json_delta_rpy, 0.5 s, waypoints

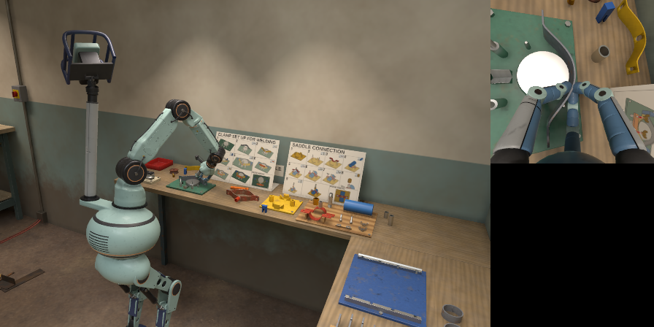R 460 -74 893, 25 61 -75, 88 -46 -8, 0, tips 0 -9 146, 5 4 146, -5 4 146. Base. Camera -1265 -1181 1685, 86 40 -32, 43 -90 3

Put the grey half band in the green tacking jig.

{"arm": {"position": {"x": -0.1, "y": -0.3, "z": -3.2}, "thumb": {"thumb_x": 0.0, "thumb_y": 6.1, "thumb_z": -3.0}, "index": {"index_x": -7.5, "index_y": -4.5, "index_z": -5.0}, "middle": {"middle_x": 7.5, "middle_y": -4.5, "middle_z": -5.0}}, "base": {"forward": 0.1, "left": -0.1, "turn_left": 0.0}}
